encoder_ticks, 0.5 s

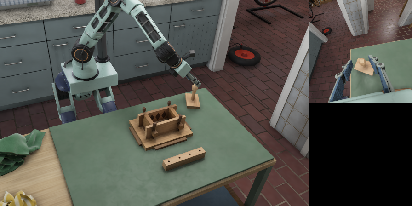R joints -63 30 -44 96 69 67 76, 438 435 160, -8 67 -74, 99 11 -1, 61. Torso joints 219. Base. Camera 1457 -332 1017, -68 37 -63, 44 90 6
1330,2385,1542,3140,2834,2814,2913,61,219,0,0,2048

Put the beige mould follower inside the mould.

1338,2423,1573,3155,2871,2774,2871,61,219,0,0,2048
